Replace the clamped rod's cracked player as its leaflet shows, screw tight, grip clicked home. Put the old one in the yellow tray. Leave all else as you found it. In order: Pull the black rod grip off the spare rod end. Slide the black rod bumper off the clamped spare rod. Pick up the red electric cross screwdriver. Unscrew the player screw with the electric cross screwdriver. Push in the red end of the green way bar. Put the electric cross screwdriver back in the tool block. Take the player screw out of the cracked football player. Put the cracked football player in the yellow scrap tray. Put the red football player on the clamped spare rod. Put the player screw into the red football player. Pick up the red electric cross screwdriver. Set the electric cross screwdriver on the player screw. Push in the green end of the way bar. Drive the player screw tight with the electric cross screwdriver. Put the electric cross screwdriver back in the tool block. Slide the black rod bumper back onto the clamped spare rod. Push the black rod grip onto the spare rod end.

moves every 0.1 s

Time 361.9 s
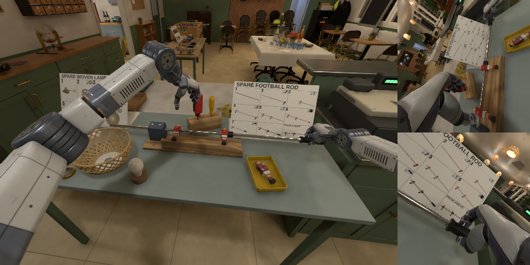C538 R631627405500594535511465593022t515528624i525564625m506565625r490542556l478541551e624566288 L488576398484597520421500438068t516495625i521412625m505412626r488411622l473410609e424557318 E502538

R480500502
R475500503
R470500503t506540481i496477491r500501499l500501499
R472499503
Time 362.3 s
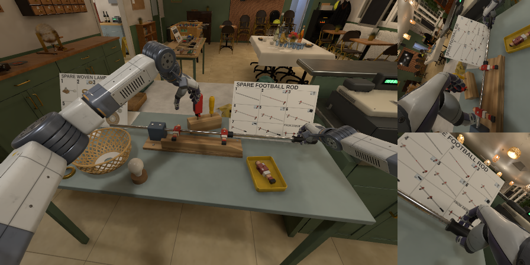C538 R622627406500594535511465593022t516528624i525564625m506565625r490543556l478542551e624565288 L488576398484597520421500438068t516495625i521412625m505412626r488411622l473410609e424557318 E502538

R476500503
R482500502
R486500501
R486500501
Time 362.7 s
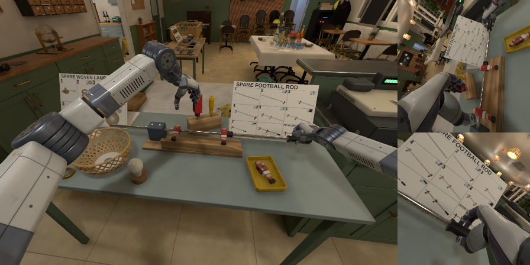C538 R617627406501594535512465593022t515528624i525564625m506565625r490543555l478542550e623566289 L488576398484597520421499438068t516495625i521412625m505412626r488411622l473410609e424557318 E502538

R484500501
R483500501
R483500502
R483500502t506540481i495478492
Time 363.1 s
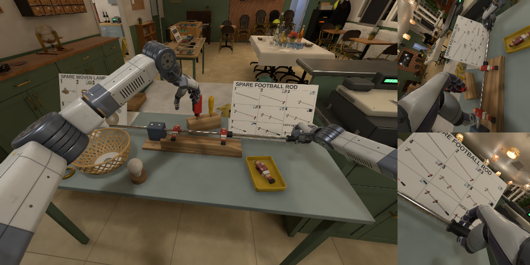C538 R615627407501594535513465593021t513528624i525564625m505565625r490543555l478542550e622567289 L488576398484597520421499438068t516495625i521412625m505412626r488411622l473410609e423557318 E502538

hold
hold
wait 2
R487500501
R489500501
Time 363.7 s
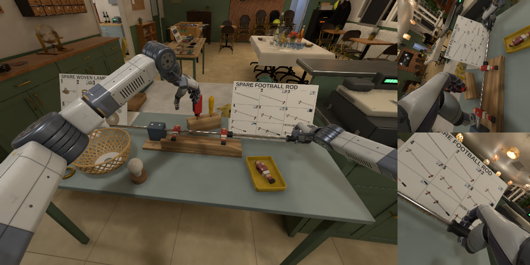C538 R615627407501594535513465593021t511528624i522564626m505565625r490543555l478542550e622567289 L488576398484597520421499438068t516495625i521412625m505412626r488411622l473410609e423557318 E502538

R492500501
R496500500
R500500500
R503500500
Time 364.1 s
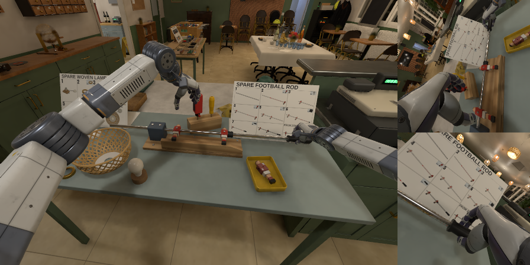C538 R616627407500594535512465593022t512528624i522564626m505565625r490543555l478542550e623566289 L488576398484597520421499438068t516495625i521412625m505412626r488411622l473410609e424557318 E502538

R504500500
R504500500
R504500500
hold
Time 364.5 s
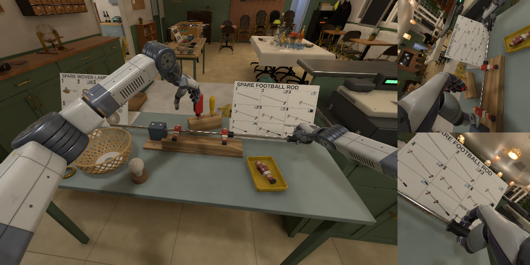C538 R617627407500594535511465593022t513528624i523564626m505565625r490543555l478542550e624566289 L488576398484597520421500438068t516495625i521412625m505412626r488411622l473410609e424557318 E502538

hold
R503501499
Re500495502
R502501500t504540481m500481491
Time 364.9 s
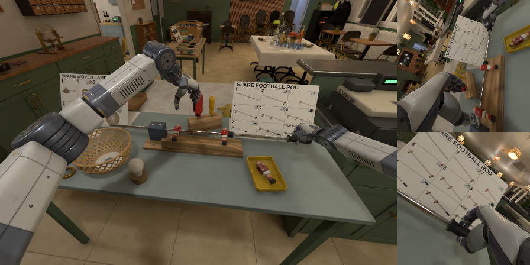C538 R617627406500594535511465593022t514528624i523564626m506565625r490543555l478542550e624566289 L488576398484597520421500438068t516495625i521412625m505412626r488411622l473410609e424557318 E502538

Rt503531488i498483494m500485494
Rt501511497i500494498m500495498
R502501499t500499500i500501500m499501500
Rt500497500i500503500m499503500
Rt500496500i499505500m499505500
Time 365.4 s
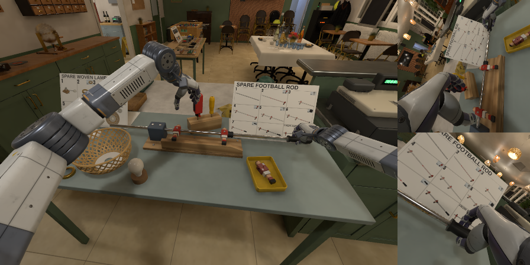C538 R617627406500594535511465593026t514526624i523567626m506567626r490543555l478542550e624565289 L488577398484597520421500438068t516495625i521412625m505412626r488411622l473410609e424557318 E502538

Rt501485499i500515499m500516499r500498504l501498503
R500500500t501488500r500499504l501497504
Rt501492500i501508500m501507500r500498507l500499504
Rt500499500r500499504l500499503
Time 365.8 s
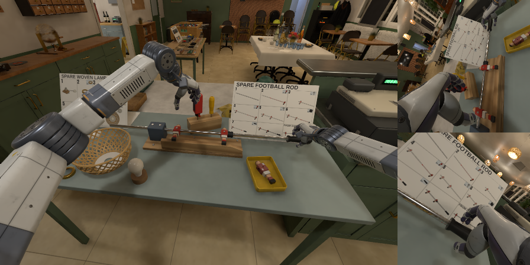C538 R617627406500594535511465593053t515513624i523581625m506582625r490541560l478540554e623565289 L488576398484597520421500438068t516495625i521412625m505412626r488411622l473410609e424557318 E502538

Ri500499500
R500499500r500500502l500500502
R500494500l501500502
R500486499r500500502
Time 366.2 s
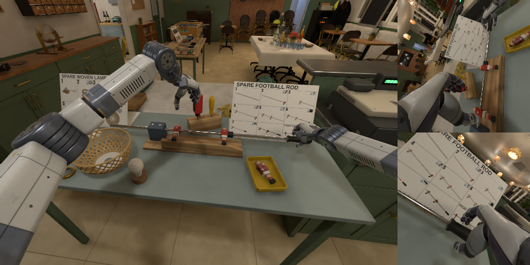C538 R617627406500594535511465593051t515514624i523579625m506580625r490540563l478540556e623565289 L488576398484597520421500438068t516495625i521412625m505412626r488411622l473410609e424557318 E502538

R499474496r500500502l500500502
R499463491r500500502l500500502
R497456482
R497452473
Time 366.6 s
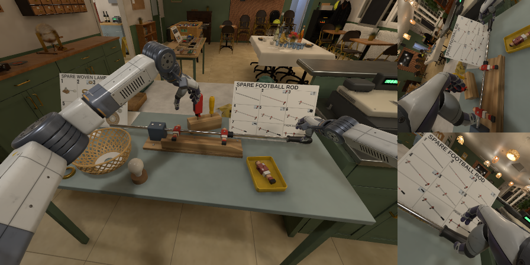C538 R617615403500594535512465593051t515514624i523580625m506580625r490540566l479539559e628559284 L488577398484597520421500438068t516495625i521412625m505412626r488411622l473410609e424557318 E502538

R496452467
R496455466
R496465473
R497477482
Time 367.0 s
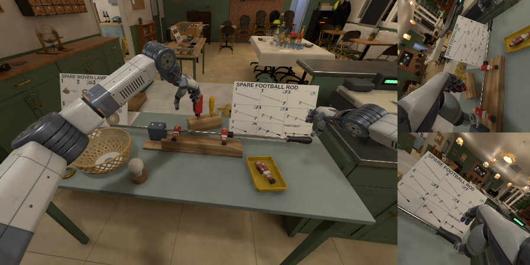C538 R616598391500593536512465593051t515514624i523580625m506580625r490540566l479539559e636554272 L488576398484597520421500438068t516495625i521412625m505412626r488411622l473410609e424557318 E502538

R499490492
R500497497
hold
R500500500
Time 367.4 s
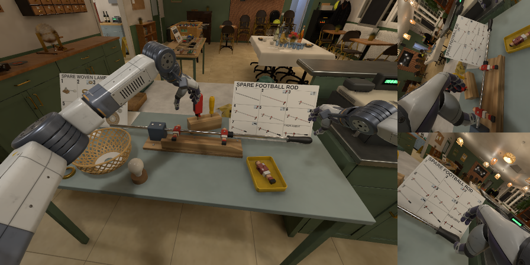C538 R616595389500594535511465593051t515514624i523580625m506580625r490540566l479539559e637553270 L488577398484597520421500438068t516495625i521412625m505412626r488411622l473410609e424557318 E502538

hold
hold
hold
hold
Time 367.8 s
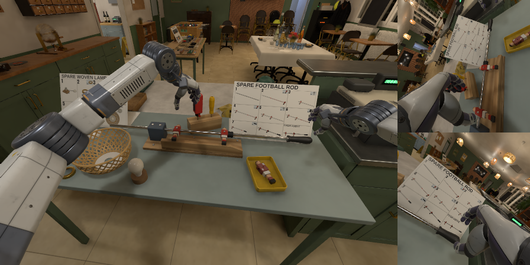C538 R616595389500594535511465593051t515514624i523580625m506580625r490540566l479539559e637553270 L488576398484597520421500438068t516495625i521412625m505412626r488411622l473410609e424557318 E502538

hold
hold
hold
hold
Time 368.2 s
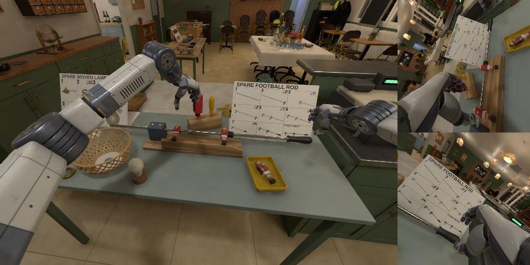C538 R616595389500594535511465593051t515514624i523580625m506580625r490540566l479539559e636553270 L488576398484597520421500438068t516495625i521412625m505412626r488411622l473410609e424557318 E502538

done
